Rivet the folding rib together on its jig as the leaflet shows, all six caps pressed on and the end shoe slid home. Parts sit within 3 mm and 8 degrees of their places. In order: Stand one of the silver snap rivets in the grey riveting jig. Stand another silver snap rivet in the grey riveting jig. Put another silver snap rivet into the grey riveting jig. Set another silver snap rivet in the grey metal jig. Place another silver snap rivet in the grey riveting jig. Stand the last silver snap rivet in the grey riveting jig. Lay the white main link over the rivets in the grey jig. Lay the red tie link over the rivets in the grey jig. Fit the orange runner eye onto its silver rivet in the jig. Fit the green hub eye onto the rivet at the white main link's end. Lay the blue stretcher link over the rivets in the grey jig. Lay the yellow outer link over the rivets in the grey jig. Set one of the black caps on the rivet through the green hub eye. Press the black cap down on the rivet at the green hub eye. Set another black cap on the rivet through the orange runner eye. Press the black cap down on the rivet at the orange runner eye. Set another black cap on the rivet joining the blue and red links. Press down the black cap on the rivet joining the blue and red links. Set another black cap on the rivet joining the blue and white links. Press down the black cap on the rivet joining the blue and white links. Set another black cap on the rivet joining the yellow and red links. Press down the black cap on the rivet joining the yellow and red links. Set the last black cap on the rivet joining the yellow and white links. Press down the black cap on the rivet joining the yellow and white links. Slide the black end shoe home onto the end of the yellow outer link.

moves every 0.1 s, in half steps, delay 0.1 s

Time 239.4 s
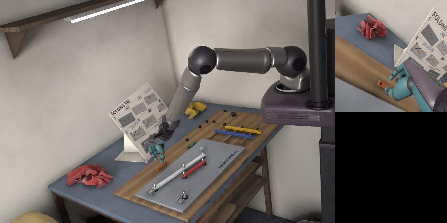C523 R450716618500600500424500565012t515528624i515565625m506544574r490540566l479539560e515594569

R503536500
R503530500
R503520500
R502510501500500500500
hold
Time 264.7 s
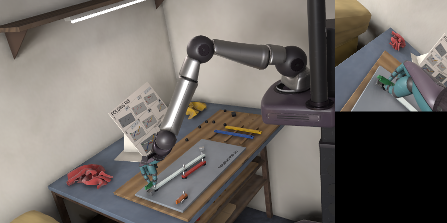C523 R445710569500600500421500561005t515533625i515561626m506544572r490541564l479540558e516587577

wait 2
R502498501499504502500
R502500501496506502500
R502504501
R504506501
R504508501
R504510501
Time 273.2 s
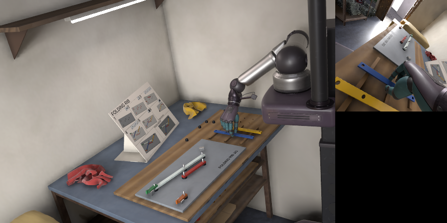C523 R543721665500600500438500422006t515531624i516560626m507543574r490540566l478539559e628621671

Rt501506499m500500497r500500497
Ri500497499m500500497r500500497l501500497
Rm500500497r500500497l500500498
Rt500504499m500500497
Rl500501499
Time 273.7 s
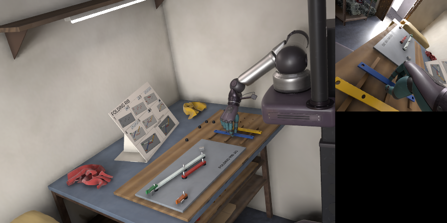C523 R543721665500600500438500422004t515533624i516560625m507544569r490540562l479540556e628621671

hold
hold
R500478497r500501499
R498458493
R483434476502506501500
R468426451502514501500
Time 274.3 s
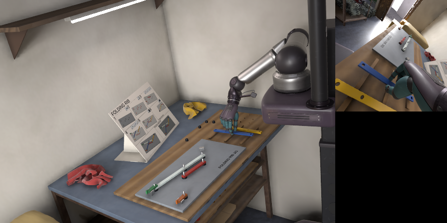C523 R542715664500600500437500422004t515533624i515560625m507543569r490541561l479540555e629617670

R446434423502522501500e485442503
R431450401500528500500e458442510
R421468387500532503500e431436516
R418480382500534503500e391420517
R418492379502534501500e346398512
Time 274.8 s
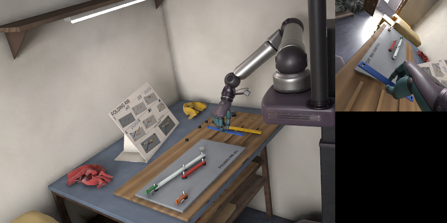C523 R528706645500600501424501436004t515533624i515560625m507543569r490541561l479540555e619603673

R418498379502534501500
R422498383500532503500
R426496391500530503500e248374420
R429494397500530503500e263402393
R425496398503532503500e282428372
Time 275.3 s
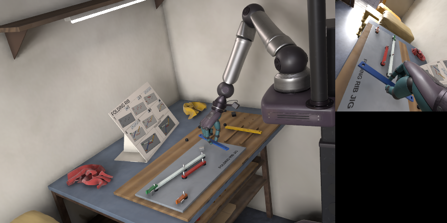C523 R512706621500600501411500454004t515533624i515560625m507543569r490541561l479540555e572578663

R423496394503534503500
R420498389504534501500
R418498385504534501500
R416500381504534501500
R418500382504534501500
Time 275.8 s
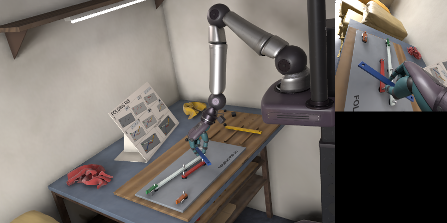C523 R495706599500600503403500477004t515533624i515560625m507543569r490541561l479540555e536571633

R421502385503534503500
R429504394502530501500
R439508407502526501500
R453510428502522501500
R468514451
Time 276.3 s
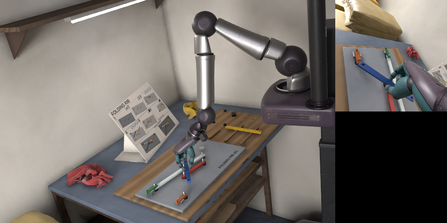C523 R480707578500600504400500498004t515533624i515560625m507543569r490541561l479540555e523572602

R481516472502508501500
R493512487500504500500
hold
hold
hold
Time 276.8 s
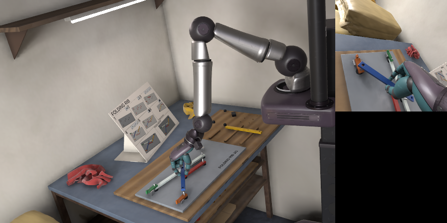C523 R478709574500600504400500502004t515533624i515560625m507543569r490541561l479540555e521574597

hold
hold
R503496503
R503496505
hold
R503498503
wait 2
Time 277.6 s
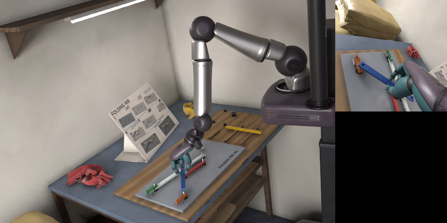C523 R478709574500600504400500502004t515533624i515560625m507543569r490541561l479540555e521574597

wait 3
R503508503
R502516504497502500500
R502518504
R502514501
R503512500
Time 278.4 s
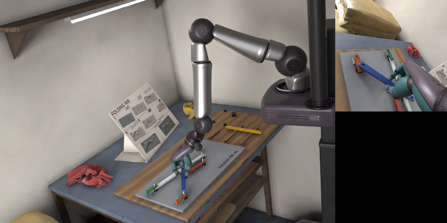C523 R478712575500600503400500503004t515533624i515560625m507543569r490541561l479540555e520576598

R503510500
R502512501
R502514501
R502514501
R502512501
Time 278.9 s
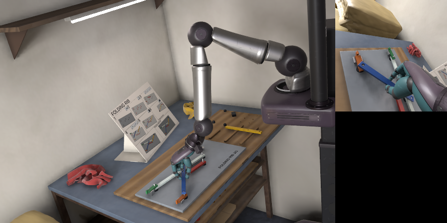C523 R478715575500600503400500503004t515533624i515560625m507543569r490541561l479540555e519579599

R502508501
R503506500t500503499
Rt500501500i500499500
Rt500499500i500501500
Rt500497500i500503500
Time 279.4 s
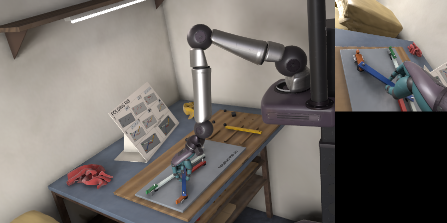C523 R478716575500600503400500503005t515532624i515561626m507543569r490541561l479540555e518581599

Rt500497500i500503500
hold
Ri499502500m500500502r500500502l500500502
Rt500499500m500499503
Rm500500504
Rr499500502l500500502
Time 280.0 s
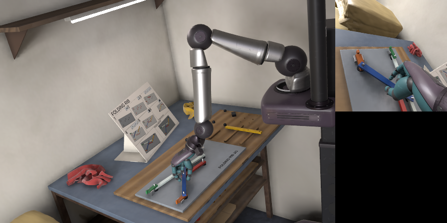C523 R478716575500600503400500503010t515529624i515565626m507543571r491541563l479540557e518581599

Rm499500502
Rm499500502r500500502
Rl500499501
Rm500501501r500499501
Rr500499501
R505490504
R507472508500498500500l501500500
R521462525500494500500
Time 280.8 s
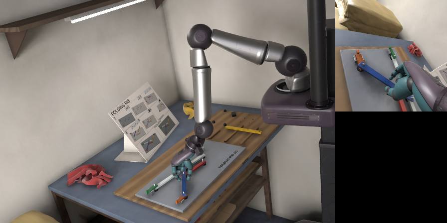C523 R478715575500600503400500503011t515529624i515565626m506544574r490540566l478539559e519579599

R541464551500486500500
R564476580500480500500
R579484600498474499500
R588490607497470500500
R591494610497470500500
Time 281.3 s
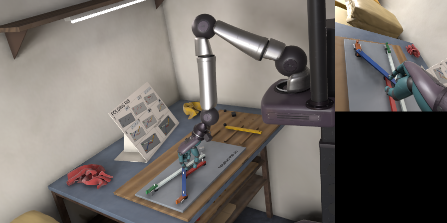C523 R490710591500600503401500489011t515529624i515565626m506544574r490540566l479539559e527574619

R593496611497470500500
R593498611498470499500
R592498613498468499500e634510649
R592500613498468499500e659518650
R585500605497470500500
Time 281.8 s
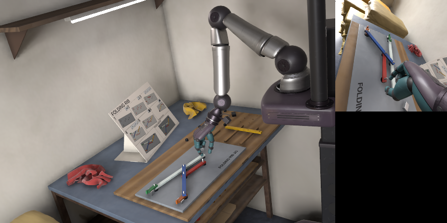C523 R508710613500600502406500467011t515529624i515565626m506544574r490540566l479539559e550575649

R574500590497476500500e671532613
R562500576498478499500e676546594
R557500567500480500500
R552500566500482500500e741618577
R548498567502486501500e741640551
